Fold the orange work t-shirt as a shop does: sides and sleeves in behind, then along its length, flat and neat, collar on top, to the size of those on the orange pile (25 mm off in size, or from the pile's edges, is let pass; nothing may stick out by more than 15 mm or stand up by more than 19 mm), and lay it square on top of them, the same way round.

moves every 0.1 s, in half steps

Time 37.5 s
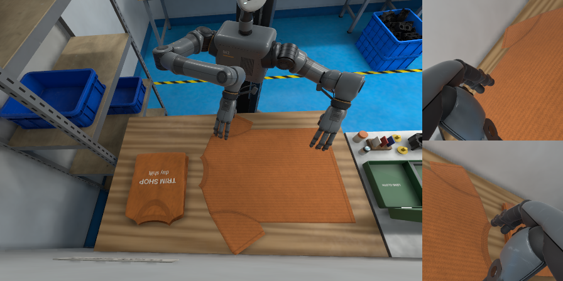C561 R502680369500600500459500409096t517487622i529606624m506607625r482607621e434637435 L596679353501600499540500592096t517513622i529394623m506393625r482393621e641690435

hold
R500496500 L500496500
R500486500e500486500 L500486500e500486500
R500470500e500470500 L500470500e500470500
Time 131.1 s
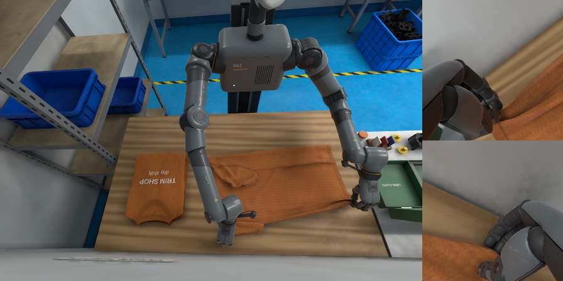C561 R499731262504599514472514405022t517527624i525565625m506565625r486565621e470645353 L635720292500599484501516599000t518455620i524442625m506443624r487449621e634690412

R504502496497496500500t500495500i501507500m500507500r499508500
R504500496497496500500t500499500i500501500m500502500r500502500
R504500496497494500500t500494500i501506500m500506500r499506500
R504500496t500499500i500501500m500501500r500501500
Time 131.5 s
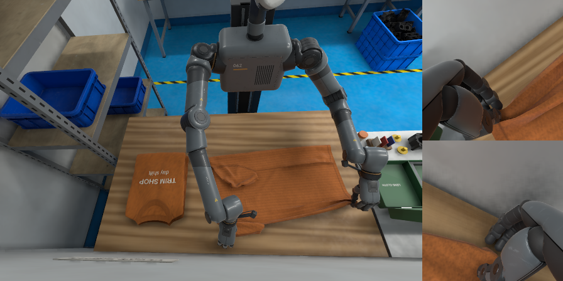C561 R500731261503599513475513404030t517524624i526570625m506570625r485570621e471645353 L635720292500599484501516599000t518455620i524442625m506443624r487449621e634690412

R504500496499496501500t500494500i501506500m500506500r499506500
R504500496499496501500t500498500i500501500m500501500r500501500
R502500496497496500500t500493500i501506500m500506500r499506500
R502500496497496500500t500498500i500501500m500501500r500501500
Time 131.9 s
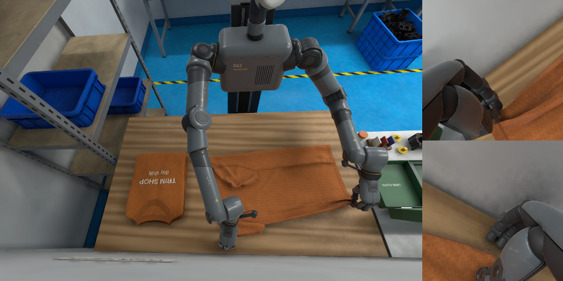C561 R501731260503599511478511403040t516519624i526575625m506575625r485575621e472646353 L636720292500599484501516599000t518455620i524442625m506443624r487449621e634690412

R503500497499496501500t500494500i501506500m500506500r499506500
R504500496500496500500t500490500i501510500m500510500r499510500
Rt500488500i501512500m500512500r499512500
R500496500497498500500
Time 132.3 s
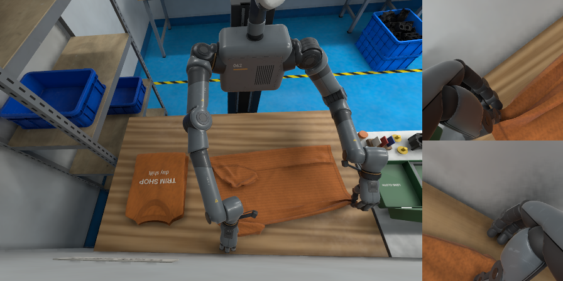C561 R501731259502599511481511402056t516511624i527583625m506583625r484584622e472647354 L636720292500599484501516599000t518455620i524442625m506443624r487449621e634690412

R500484503496498501500
R498470507493500501500t500501500i500498500m500498500r500498500
R498456521490500501500t501507500i500497500r501494500
R497448538491500502500t500501500i500499500m500498500r500499500
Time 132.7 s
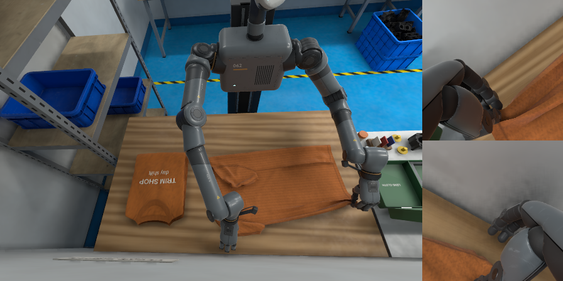C561 R501725261501600505481505402063t517507624i527587625m506587625r484586621e466638353 L636720292500599484501516599000t518455620i524442625m506443624r487449621e634690412

R493448555493500501500t500503500i500496500m500496500r500496500
R494458562493500501500t500506500i500496500m500497500r500496500
R495476542t501522497i499488499m500494499e484442512
Rt500501500i500499500m500498500r500499500e500482503
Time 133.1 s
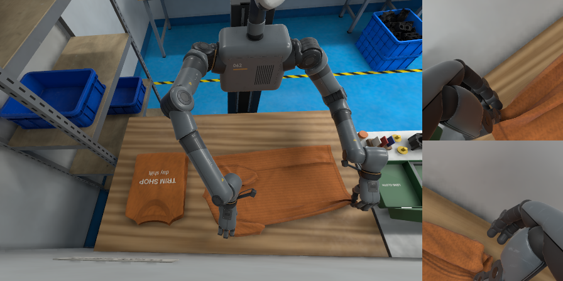C561 R500717272500600499481499402049t517516624i527581625m506583624r484582621e459621355 L635720292500599484501516599000t518455620i524442625m506443624r487449621e634691412

R500500500
hold
Ri500501500
hold
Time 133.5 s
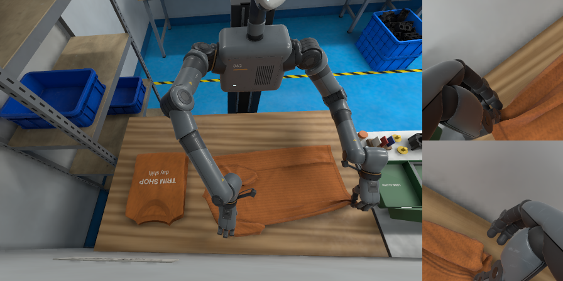C561 R500717272500600500481500402054t517512624i527582625m506582625r484582621e459621355 L635720292500599484501516599000t518455620i524442625m506443624r487449621e634691412

hold
hold
R492498515t500502500i500497500m500497500r500497500
R486494532500498500500t500505500m500498500r500495500
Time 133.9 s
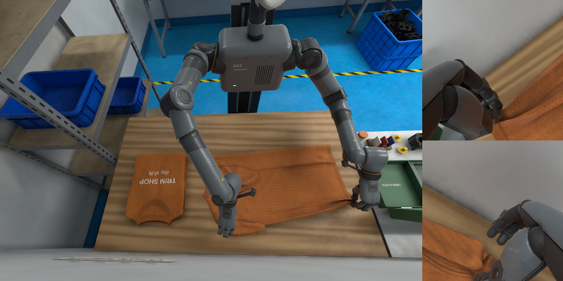C561 R500717273500600500481500402054t517512624i527582625m506582625r484582621e459620356 L636720292500599484501516599000t518455620i524442625m506443624r487449621e634691412

R481492542t501518497i499490499m500495499
R477494549500498500500t500503500i500496500m500496500r500496500
R477494551501496501500t500502500i500497500
R474494554503496500500t500507499i500494500m500495500r500496500
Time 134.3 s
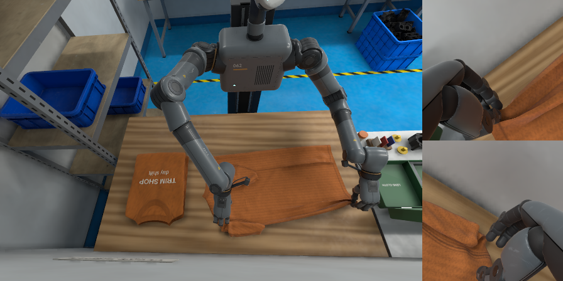C561 R495715283500600500484500401040t517520624i526575625m506577625r485576621e452612359 L635720292500599484501516599000t518455620i524442625m506443624r487449621e634691412

R473496560501496499500t500501500i500498500m500497500
R472496564500496500500t500506499i500496499m500497499r500496499
R472498567501494501500t500497501i500500501m500498500e452484530
R473498568503494500500t500503500i500497500r500497500e445492534
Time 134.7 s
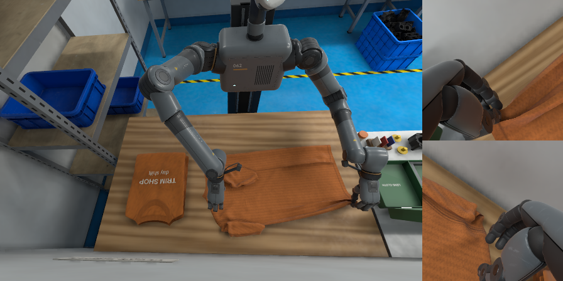C561 R489714297500600500487500401031t517525623i526571624m506573624r485572621e443607365 L636720292500599484501516599000t518455620i524442625m506443624r487449621e634690412

R473500568501496499500t501514497i499491498m500496499 L500500500
R473502571500496500500t500502500i500496500m500496500r500496500
R471504575501494501500t500499500m500499500
R474506578501492501500t500504499i500497500m500498500r500496500
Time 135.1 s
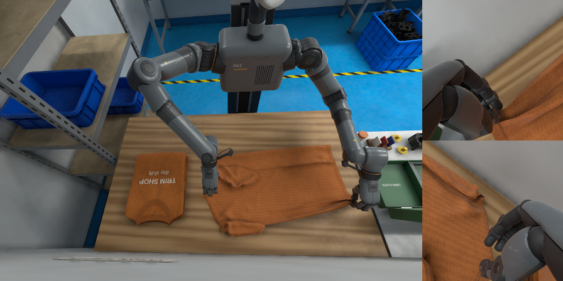C561 R484715310500600500491500400021t517531622i525566624m506569624r485569621e433605374 L635720292500599484501516599000t518455620i524442625m506443624r487449621e634690412

R474510578501492499500t500498501i500499500m500499501r500498500e450506546
R474516578501494499500t500500501i500498500m500496500r500496500e447520549
R476520574501494501500m500496500e445530550
R479520566t500503500i500498500m500499500r500497500e453530546
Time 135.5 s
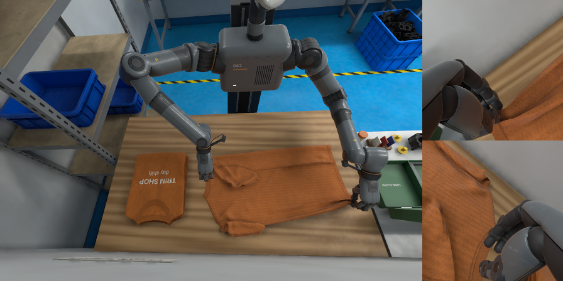C561 R477718329500600500497500400020t517529623i525564625m506566624r486564621e421609384 L635720292500599484501516599000t518455620i524442625m506443624r487449621e634691412

R482522554500496500500t501515496i499491498m500496499e469520534
R485524546t500502500i500498500m500496500r500498500e481514523
R490530536t500503499i500498499m500498499e485524514
R492534527t499495502i500502501m500500501e487530507
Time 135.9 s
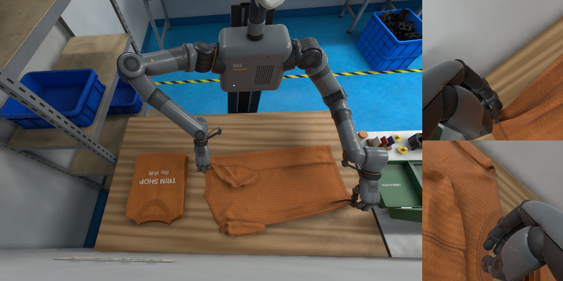C561 R474722339500600500499500400008t517536622i525559624m506563624r486562621e416613390 L636720292500599484501516599000t518455620i524442625m506443624r487449621e634691412

R495540518t500499500i500500501e493532495
R495540513t501506498i500496499m500498500e501526486
R498526507t500498501i500501500m500498500
Ri500502500
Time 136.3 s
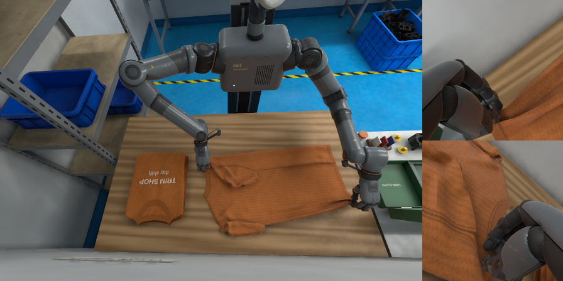C561 R473731343500600500498500400007t517537622i525558624m506562624r486562621e415619388 L635720292500599484501516599000t518455620i524442625m506443624r487449621e634690412

R500500500
hold
hold
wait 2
R500502500
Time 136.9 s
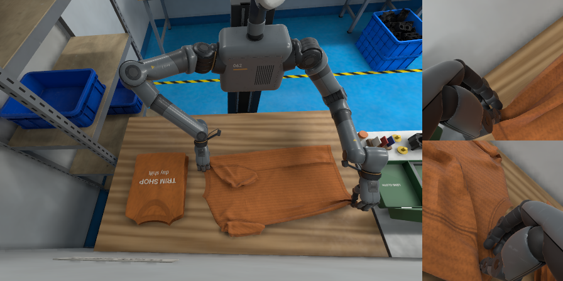C561 R473731342500600500498500400013t517532624i525561624m506561625r486562621e415619388 L636720292500599484501516599000t518455620i524442625m506443624r487449621e634690412

hold
R500504500
hold
R500502500
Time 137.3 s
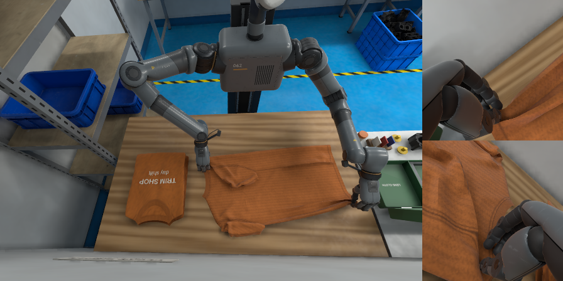C561 R473732342500600500498500400013t517532624i525561624m506561625r486562621e415619388 L636720292500599484501516599000t518455620i524442625m506443624r487449621e634690412

R501502501
R500504503
R498504504
R498502507
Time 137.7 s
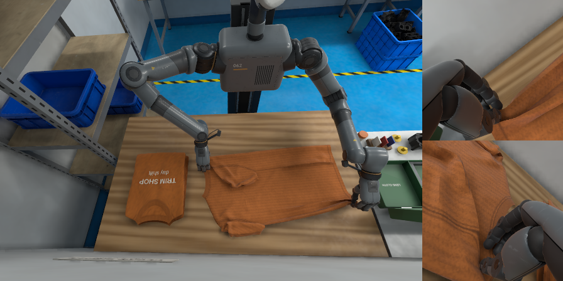C561 R473732343500600500498500400013t517532624i525561624m506561625r486562621e415620388 L636720292500599484501516599000t518455620i524442625m506443624r487449621e634690412

R500502511
R498502513
R498502515
R496502517
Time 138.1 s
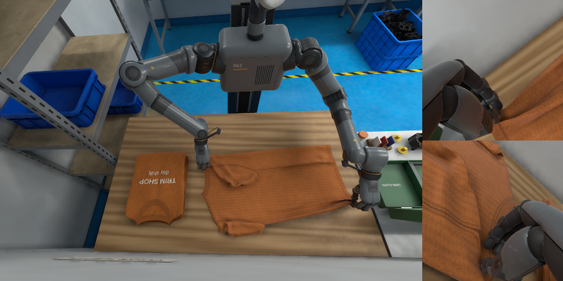C561 R473733346500600500498500400013t517533624i525561624m506561625r486562621e414620389 L636720292500599484501516599000t518455620i524442625m506443624r487449621e634690412

R496502517
R498502518
R496502520i500499500m500499500
R496504520
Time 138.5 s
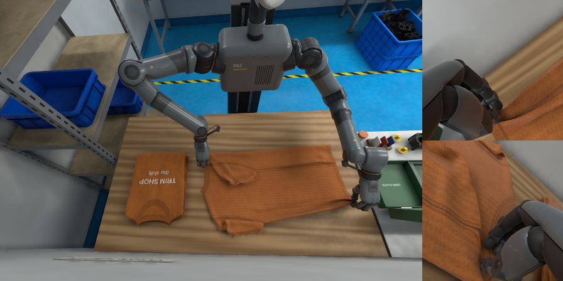C561 R472733349500600500498500400012t517533624i525562625m506561624r486562621e413620391 L636720292500599484501516599000t518455620i524442625m506443624r487449621e634690412

R498502518
R498502518
R496504517t500500499
R496502517
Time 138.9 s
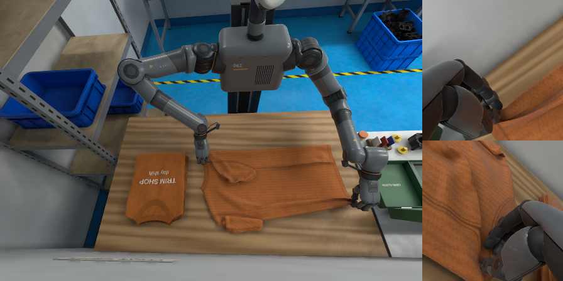C561 R472733353500600500499500400011t517533623i525561625m506561624r486562621e412620394 L636720292500599484501516599000t518455620i524442625m506443624r487449621e634690412

R497502514i500499501
R497504511t500499500m500501500
R498504510t500499501
R500504508i500498499
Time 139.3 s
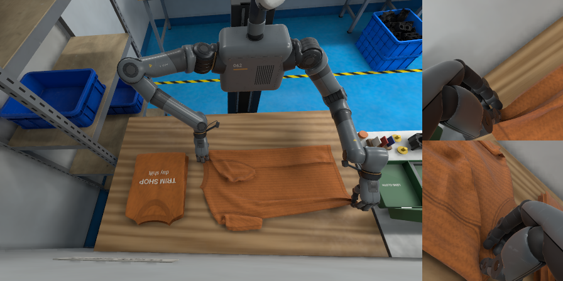C561 R471732355500600499498499400013t517532623i525562626m506561624r486562621e411620395 L636720292500599484501516599000t518455620i524442625m506443624r487449621e634690412

hold
hold
R499502501
hold
Rm500500501
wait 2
Ri500499499
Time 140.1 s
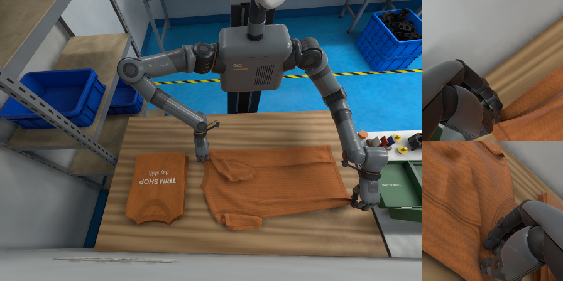C561 R471733355500600500498500400012t517532624i525561625m506561625r486562621e411620395 L636720292500599484501516599000t518455620i524442625m506443624r487449621e634690412

R500492500501500499500i500500499m500501500
R502474496e489490529
R503462489t500498500i500503501m500502500r500502500e487490536
R505466485e495484518
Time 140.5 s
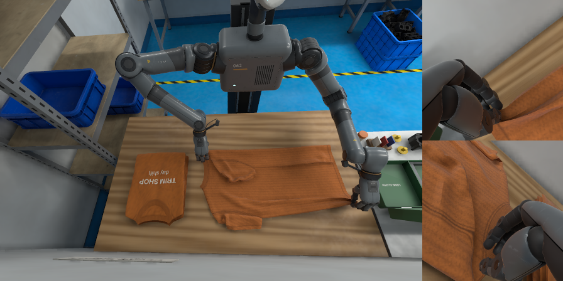C561 R472728354500600500498500400013t517532624i525561624m506562625r486562621e409619400 L635720292500599484501516599000t518455620i524442625m506443624r487449621e634691412

R508472476t500497500i500503501m500502500r500503500e504486499
R513474464500502500500i500502500
R519474453500504500500t500497500i500503500m500503500r500502500
R521476443500506500500t500498500r500502500
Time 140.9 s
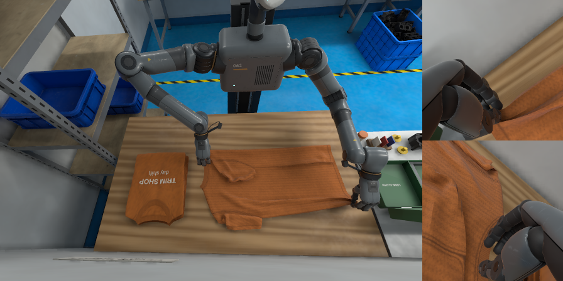C561 R475721346500600501496501400020t517528624i525565625m506565625r486565621e411616397 L635720292500599484501516599000t518455620i524442625m506443624r487449621e634691412

R523478433500506500500t500497500i500503500m500503500r500503500
R526480425500508500500
R529482416500510500500t500497500i500503500m500503500r500503500
R531486415500510500500
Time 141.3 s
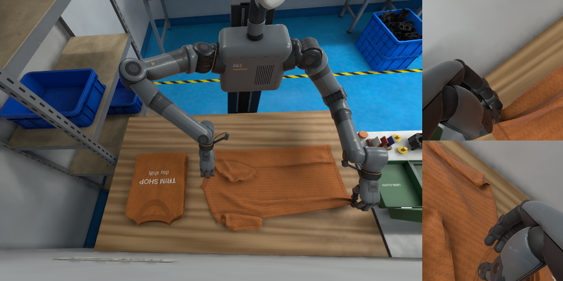C561 R480717331500600501491501400026t517526624i525567625m506568625r486568621e418616386 L636720292500599484501516599000t518455620i524442625m506443624r487449621e634691412

R530492418500510500500t500497500i500503500m500503500r500503500e542500442
R526496422499510501500e543502447
R526498425497510500500t500497500i500503500m500503500r500503500e545506451
R527500426499510499500e542512457
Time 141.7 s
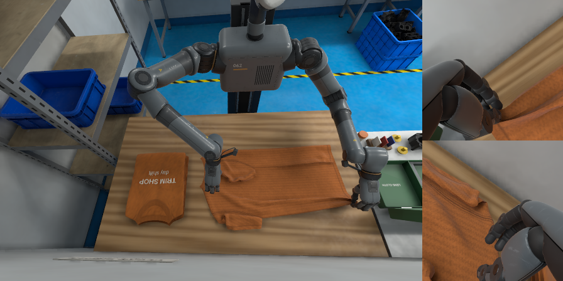C561 R487716311501600501482501402032t517522624i526571625m506571625r485572621e427616374 L636720292500599484501516599000t518455620i524442625m506443624r487449621e634690412

R527500426497510500500t500497500i500503500m500503500r500502500
R524502429499510501500
R524502429497510500500t500498500i500502500r500502500
R523502430497510500500
